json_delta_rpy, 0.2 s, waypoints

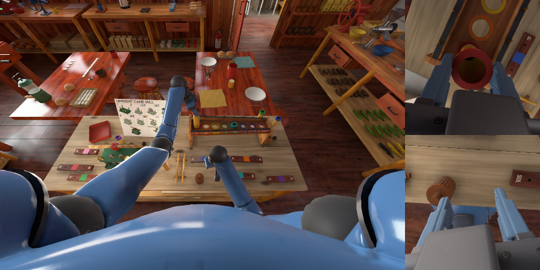R 372 -58 999, 15 4 -99, 24 -97 0, 57. L 672 41 1123, 9 -32 -94, -97 -26 -1, 50. Base. Head 0 57. Camera 100 0 1742, 54 0 -84, 0 -100 0

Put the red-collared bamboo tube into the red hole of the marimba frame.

{"right": {"position": {"x": 0.0, "y": -0.6, "z": -0.3}, "rotation": {"roll": 0.2, "pitch": 0.0, "yaw": -0.2}}, "left": {"position": {"x": 0.0, "y": 0.0, "z": -70.0}, "rotation": {"roll": -0.6, "pitch": 0.5, "yaw": 0.2}, "grip": 0.43}, "base": {"forward": 0.5, "left": 0.2, "turn_left": 0.0}}
